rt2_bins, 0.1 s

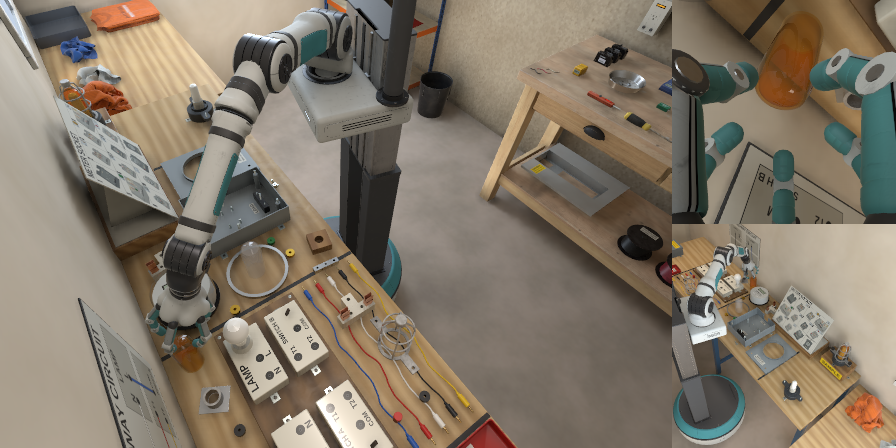R 609 550 1042, 33 8 -94, -7 100 6, 67, tips 0 -41 147, 40 -13 146, 24 33 147, -25 33 147, -39 -13 147. Base. Camera 415 1011 1889, -22 -58 -78, -94 35 0

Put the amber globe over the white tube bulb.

0 133 129 126 128 128 128 147 128 128 128 128 128 128 128 128 128 128 128 128 128 128 128 128 128 128
